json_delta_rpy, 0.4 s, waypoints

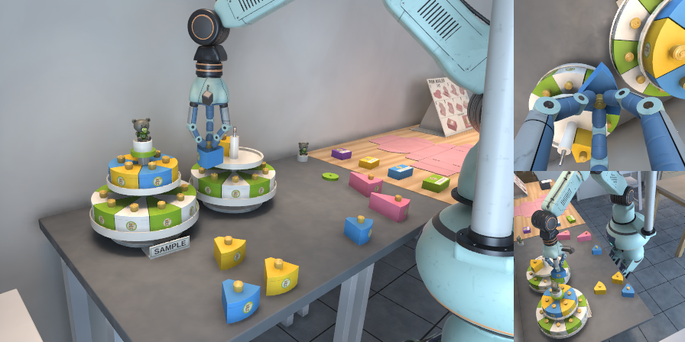R 489 296 203, -1 0 -100, 93 37 -1, 12, tips 0 -13 146, 12 7 146, -13 7 145. Base. Camera -232 819 455, 68 -65 -34, -67 -74 5

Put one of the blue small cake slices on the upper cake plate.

{"arm": {"position": {"x": 65.7, "y": -63.6, "z": 1.8}, "rotation": {"roll": -0.3, "pitch": -0.4, "yaw": -14.6}, "grip": 0.00, "thumb": {"thumb_x": 0.0, "thumb_y": 9.1, "thumb_z": -4.2}, "index": {"index_x": -11.8, "index_y": -7.8, "index_z": -6.9}, "middle": {"middle_x": 11.9, "middle_y": -6.6, "middle_z": -6.8}}, "base": {"forward": -0.1, "left": 0.1, "turn_left": 0.0}}
